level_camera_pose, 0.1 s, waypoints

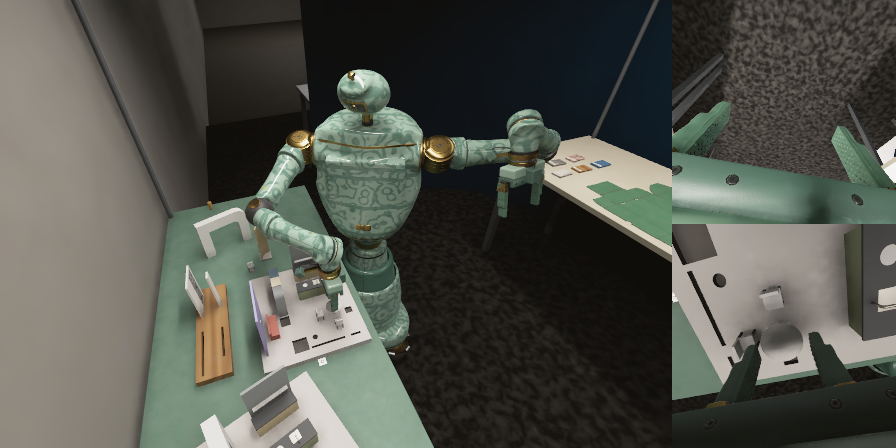R -51 819 662, 0 100 -1, -31 1 95, 52. L 479 541 740, 11 97 -23, 91 0 42, 110. Base. Camera 908, -3 62 79, 100 5 0
R487705415500600499469501595052 L620635435511597477591500542110 B500500500

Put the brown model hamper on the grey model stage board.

R483700418500600500469500595041 B501500500
